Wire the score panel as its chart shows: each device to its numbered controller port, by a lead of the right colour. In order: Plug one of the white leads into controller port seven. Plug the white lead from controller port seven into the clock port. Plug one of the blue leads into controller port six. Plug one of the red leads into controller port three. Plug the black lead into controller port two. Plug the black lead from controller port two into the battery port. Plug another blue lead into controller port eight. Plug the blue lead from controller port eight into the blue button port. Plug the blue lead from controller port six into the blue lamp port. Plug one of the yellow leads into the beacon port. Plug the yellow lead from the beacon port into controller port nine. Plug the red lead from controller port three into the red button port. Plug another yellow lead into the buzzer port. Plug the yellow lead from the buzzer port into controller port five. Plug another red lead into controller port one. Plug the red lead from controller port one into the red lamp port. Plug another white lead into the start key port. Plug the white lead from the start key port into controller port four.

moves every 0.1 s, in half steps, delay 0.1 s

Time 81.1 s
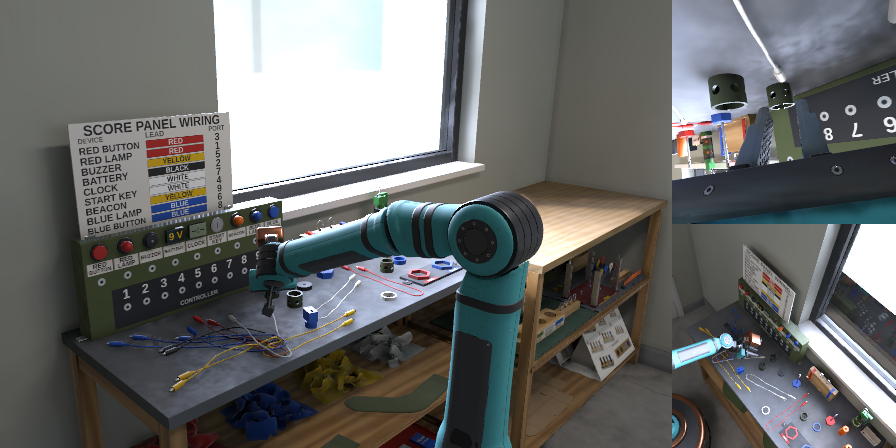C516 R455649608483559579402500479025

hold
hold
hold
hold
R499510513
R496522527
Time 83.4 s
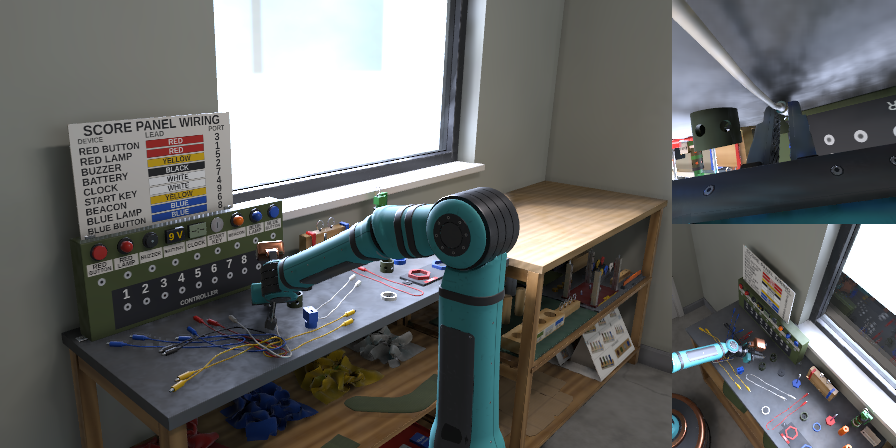C516 R454659615480558579403500476011

R494446497470486502500
R490458502468480505500
R482468505468476508500
R475474506469470512500
R463480509476466519500
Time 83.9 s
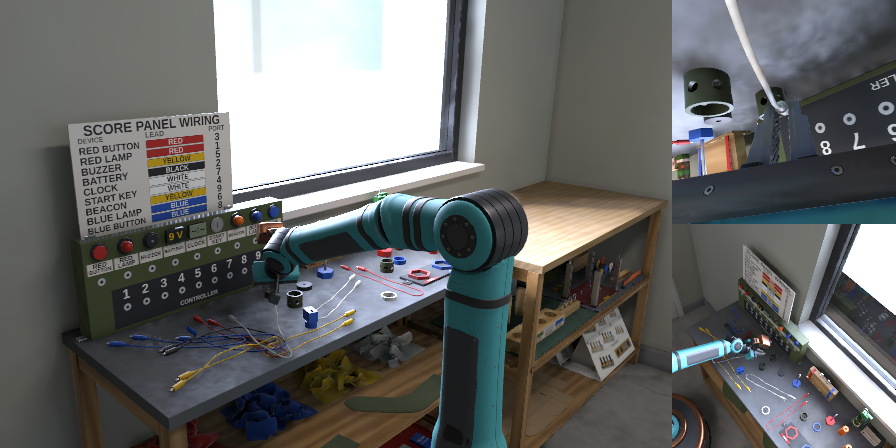C516 R453650615473570566405494468011

R455484512485462524500
R451488513493462530500
R451490513499466533500
R455494512505472535500
R461498512509478534500
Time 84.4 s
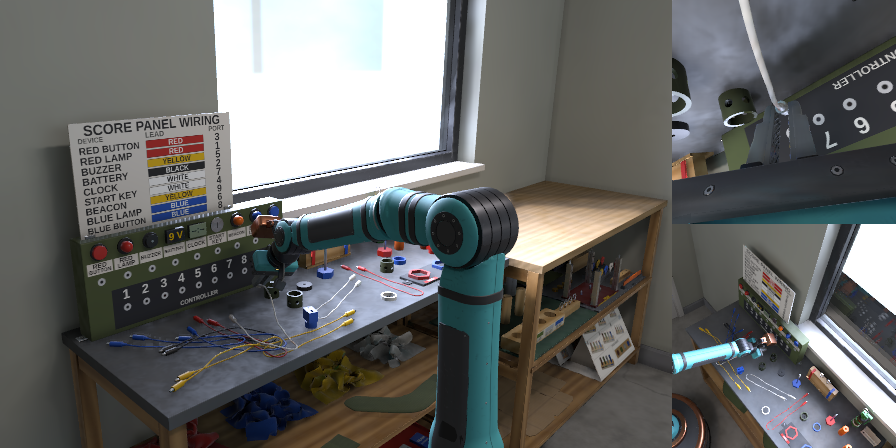C516 R445648617450571550417477449011

R469500512513484535500
R476498510516488532500
R485498507517494531500
R489500506517498528500
R489500509517502528500
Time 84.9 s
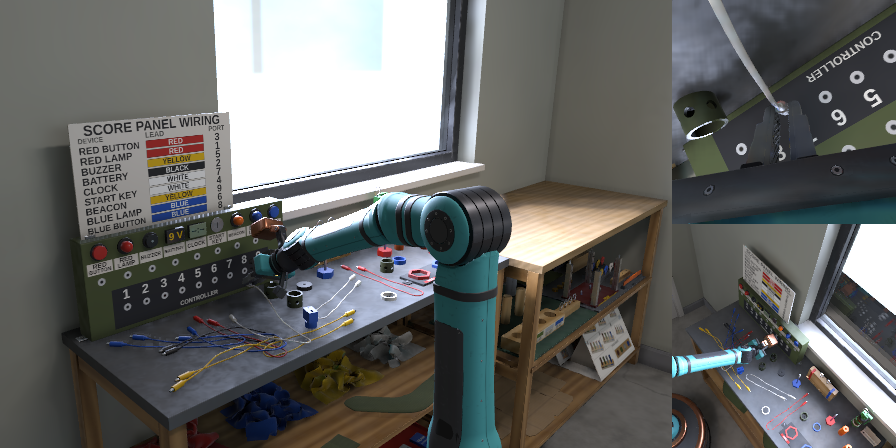C516 R439648620431555547429465438011

R486502512517504528500
R478502520517504525500
R471502530516504524500
R468500533512504517500
R471498530509502511500
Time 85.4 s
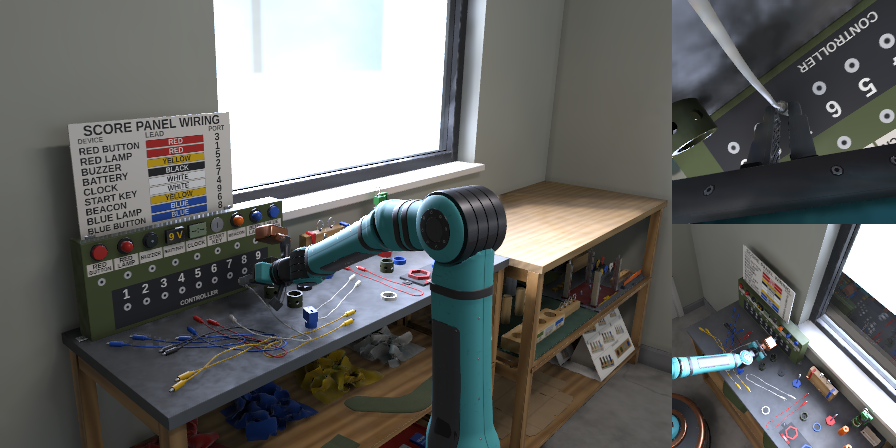C516 R434649623424536554435460435011

R481496520
R489496511
hold
hold
hold
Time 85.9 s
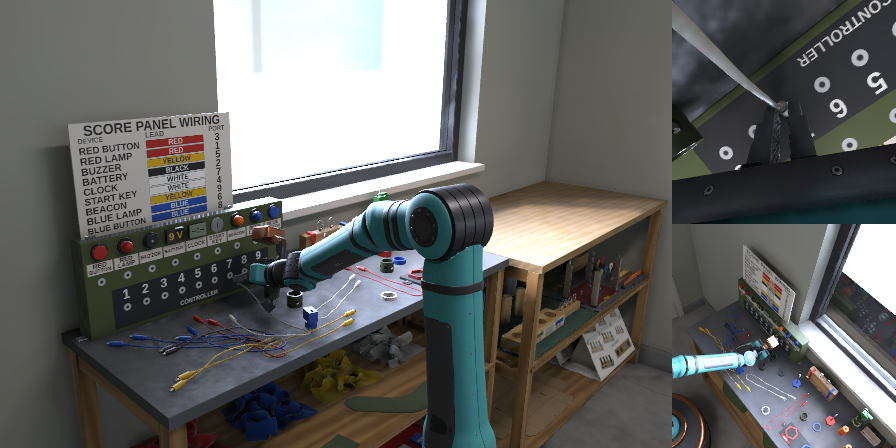C516 R431649626423532555436460434011

hold
R494498506
R486498512499500501500
R482498516
R485496516
R493486513
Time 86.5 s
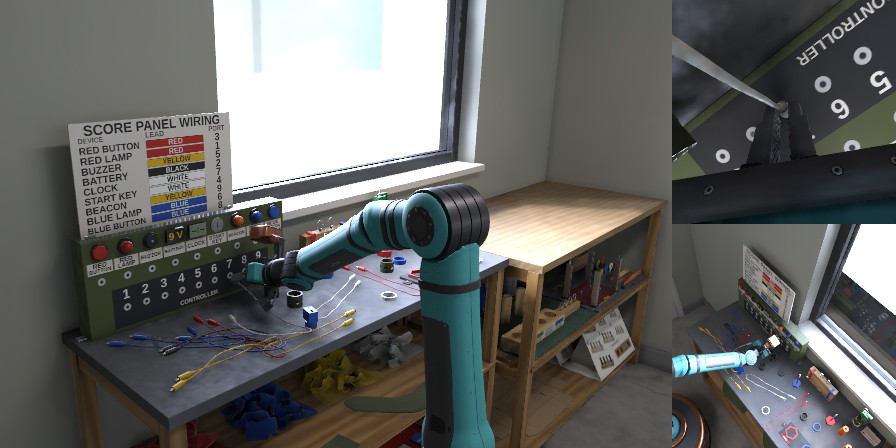C516 R429649628423532555436459434011

R500476511
R503476511
hold
R494490509
R489500509
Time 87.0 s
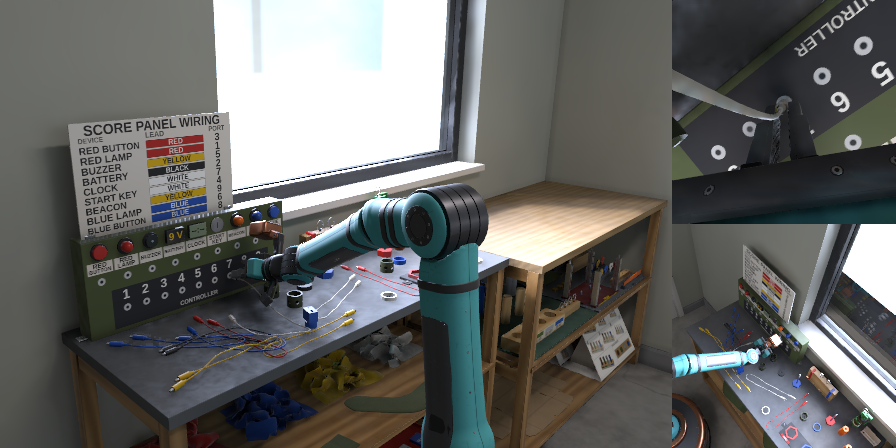C516 R429647630423533554437459434011

R486502512
R485502513
hold
hold
R497500503
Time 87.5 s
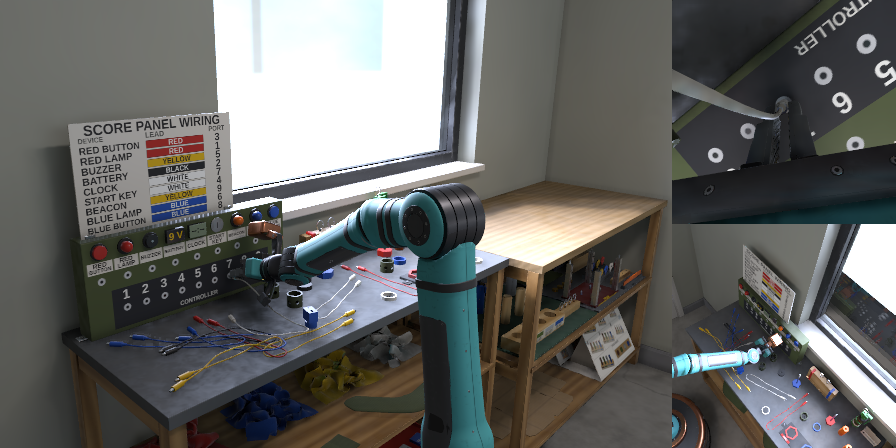C516 R428647631422532554437459434011

R501500499
R503500497
hold
hold
hold
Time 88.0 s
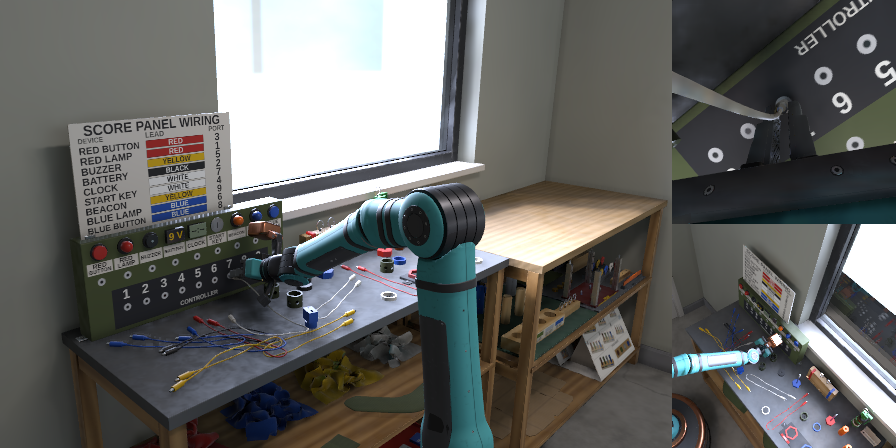C516 R428647631422531555437459434011

R501498499500500500514
hold
hold
hold
hold
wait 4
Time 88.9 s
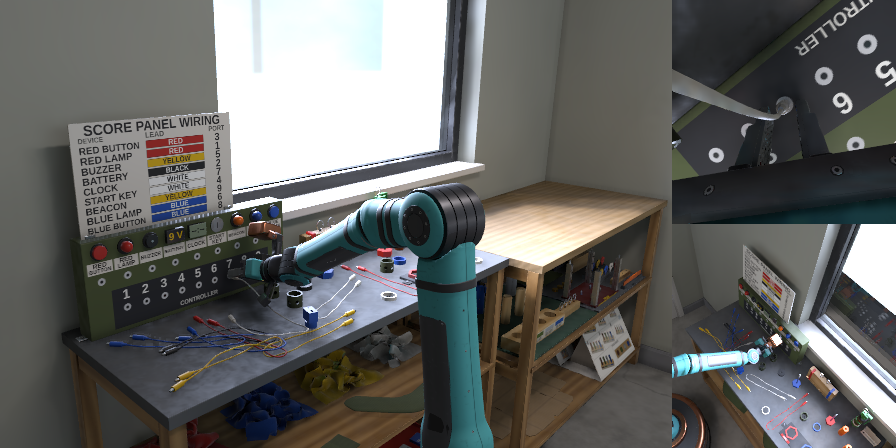C516 R428647631423531555437459434025

hold
R515488484500500497500
R532476467
R551454444498500493500
R564438428497500489500
R564428425496500485500
R560426430494498483500
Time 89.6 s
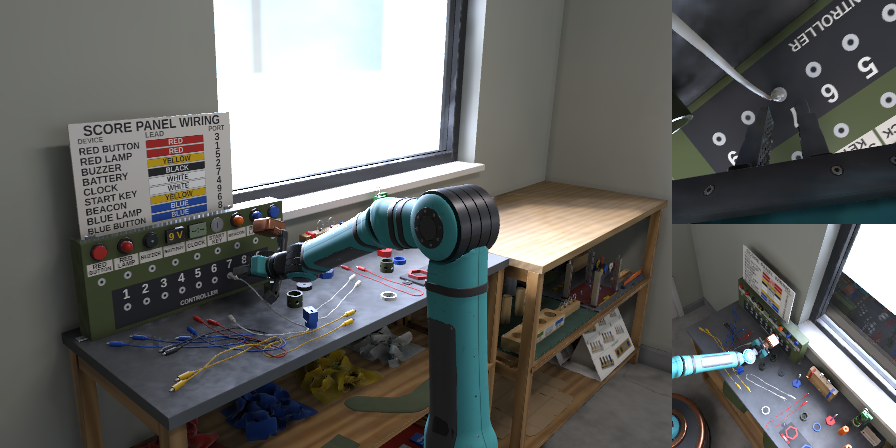C516 R435641623424535554436460435025

R551430438493500482500
R544434443493500479500
R537440441494500477500
R529448439494502475500
R520462436494504475500
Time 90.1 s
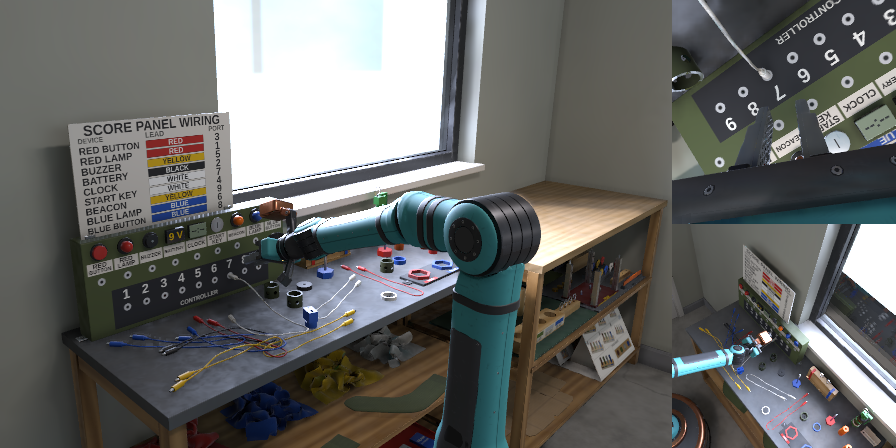C516 R443629612428546552431466436025

R509476436495506473500
R495492436498508473500
R481508439501510473500
R472522442504512473500
R467536445505514474500
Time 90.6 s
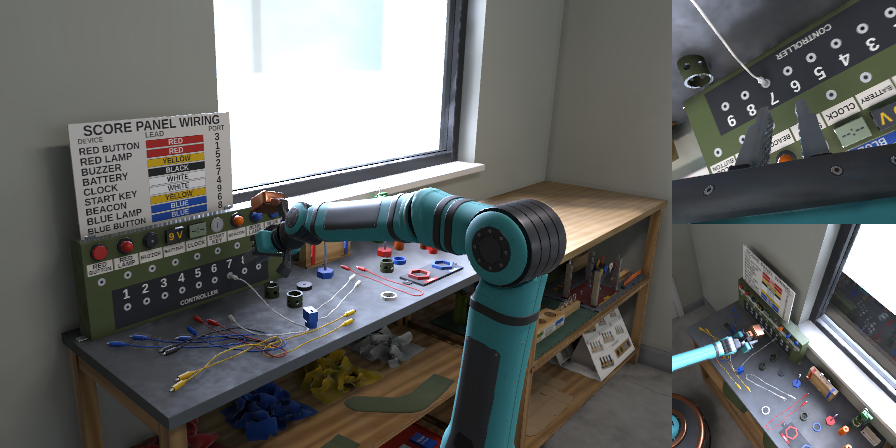C516 R444626601438558553425476439025

R467550448508514477500
R468564452511514480500
R472574457515514484500
R480582461517514488500
R485580469517512491500
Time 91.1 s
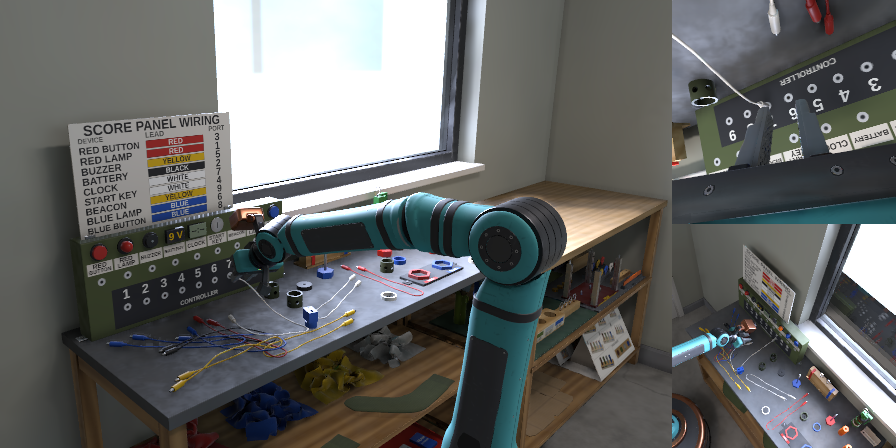C516 R438636592452563561417490445025

R491574475517510494500
R495558482514506497500
R498540487510504498500
R501522493506502500500
hold
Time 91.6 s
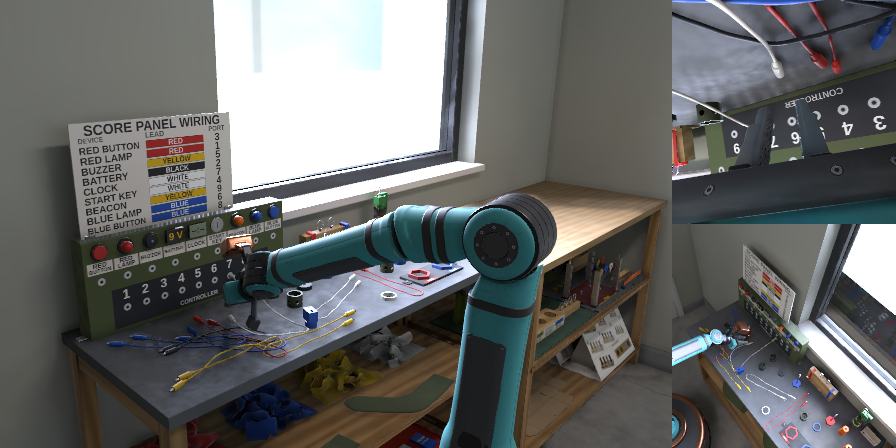C516 R435649587459558570414499450025

hold
hold
hold
hold
R493508513500502500500
R486522526
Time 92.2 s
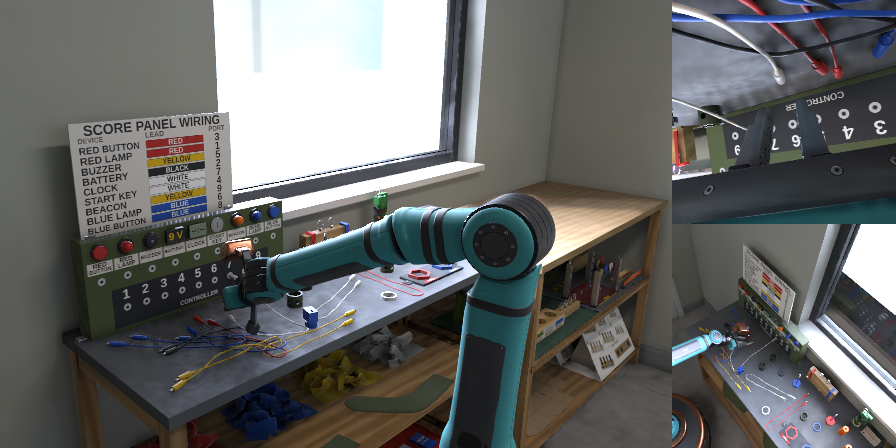C516 R435651587459557571413500450025

R482542533500504500500
R485554530
R490552519
R496540510
R499524504
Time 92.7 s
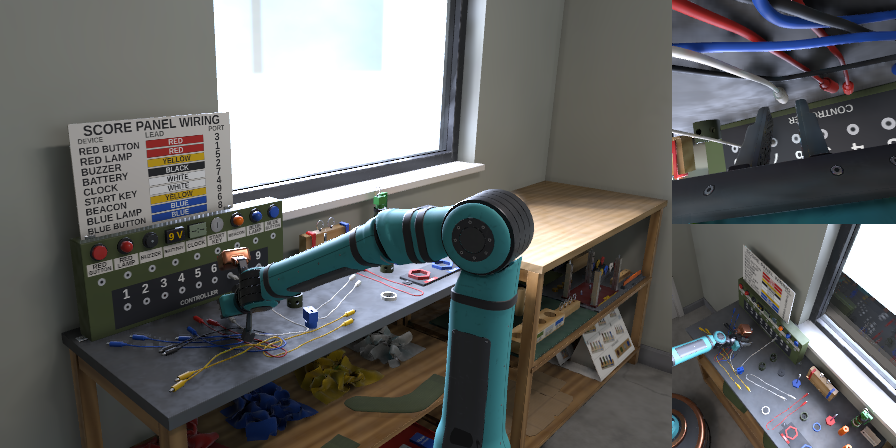C516 R433659592460558572412500452025

hold
hold
R501500499500500500475
hold
hold
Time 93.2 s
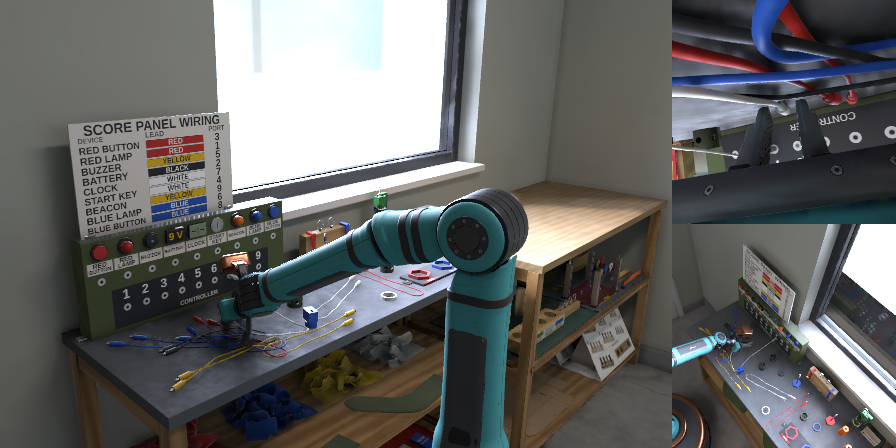C516 R432661592460558572412500452014

hold
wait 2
R503476497
R503454497500498500500
R496424501501492501500
R487408510501484501500
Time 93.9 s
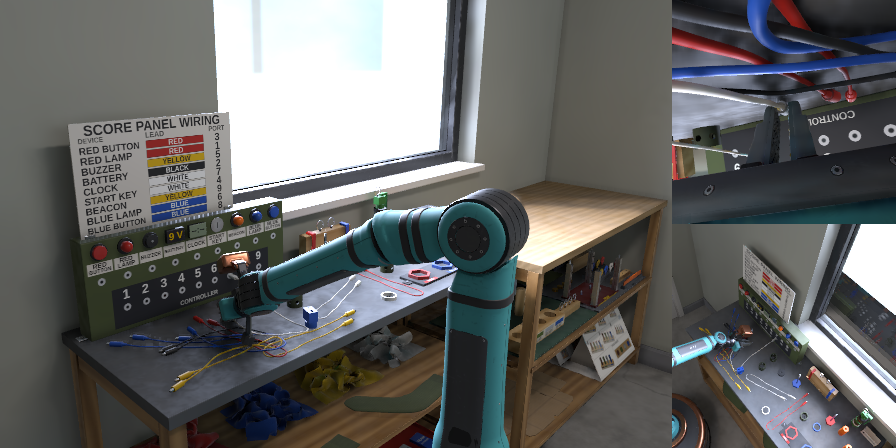C516 R432659592460558571412500452011

R473402522500478500500
R462402533500476500500
R454402539500474500500
R451406542501476501500
R453410540501474501500
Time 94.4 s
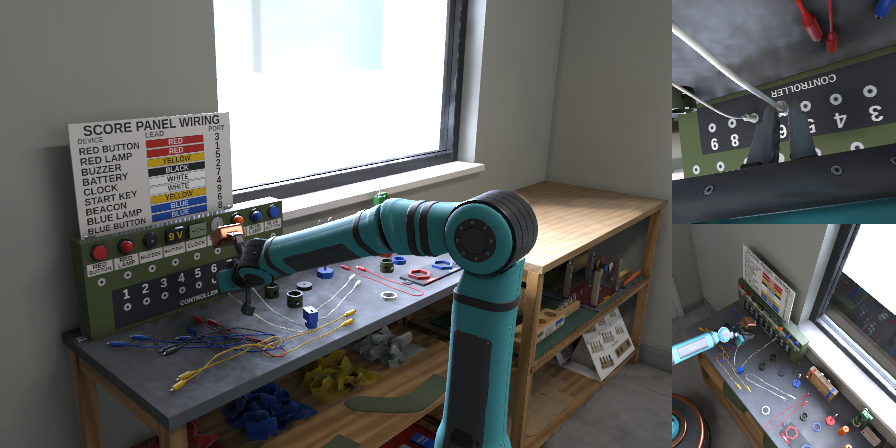C516 R428642596453558566419500442011

R455418540501476501500
R453434543501478501500
R450454546501482501500
R455476543
R464488534
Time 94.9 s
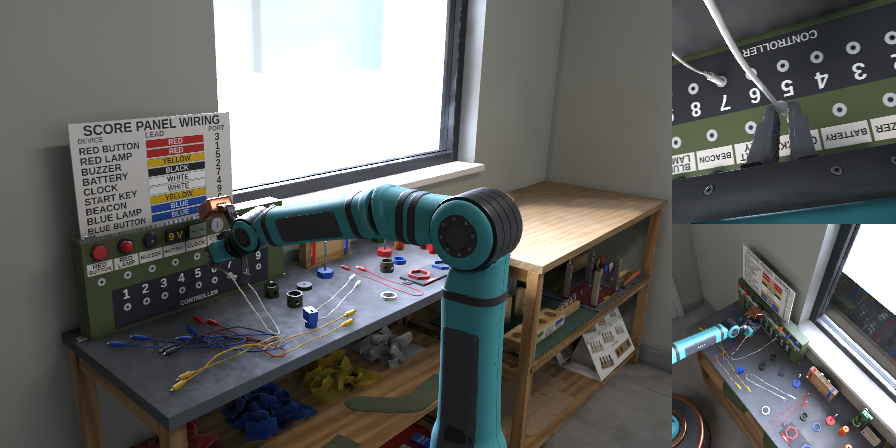C516 R419629604443558559428500430011

R478492520
hold
hold
hold
hold
